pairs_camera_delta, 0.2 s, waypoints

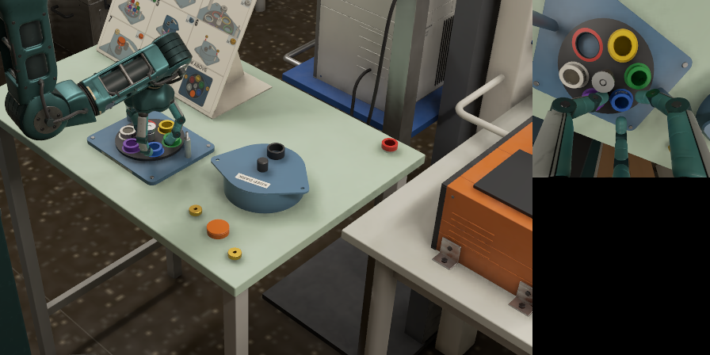R -231 -75 1813, -1 79 62, 73 43 -53, 45, tips 0 -31 153, 28 16 152, -26 15 152. Base. Camera 1979, 1 -79 -61

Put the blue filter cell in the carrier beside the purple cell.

position x=+5 y=-20 z=-21 rotation rx=+0.6 ry=+4.4 rz=+0.9 grip=+2 thumb thumb_x=+0 thumb_y=-1 thumb_z=+0 index index_x=+0 index_y=+0 index_z=+0 middle middle_x=-2 middle_y=+1 middle_z=+0 | base forward=+0 left=+0 turn_left=+0.0
